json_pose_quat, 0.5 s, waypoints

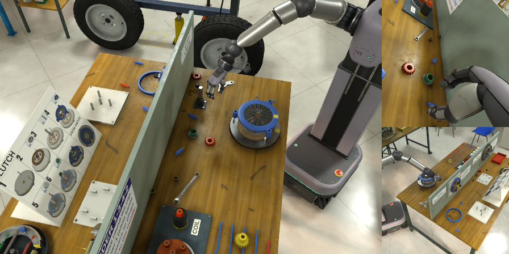R 629 -363 168, 2 5 -100, 99 -12 2, 36, tips 13 15 104, 20 64 105, 5 63 105, -8 34 55. Base. Camera 1463 282 1244, -46 -43 -78, -69 73 0
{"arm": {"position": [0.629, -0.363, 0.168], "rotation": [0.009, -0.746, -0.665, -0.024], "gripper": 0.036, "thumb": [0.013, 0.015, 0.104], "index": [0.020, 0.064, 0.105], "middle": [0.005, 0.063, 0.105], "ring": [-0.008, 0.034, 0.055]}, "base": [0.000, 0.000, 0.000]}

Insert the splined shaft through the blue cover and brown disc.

{"arm": {"position": [0.607, -0.474, 0.155], "rotation": [0.002, -0.792, -0.610, -0.001], "index": [0.020, 0.064, 0.106], "middle": [0.005, 0.064, 0.105], "ring": [-0.008, 0.034, 0.056]}}
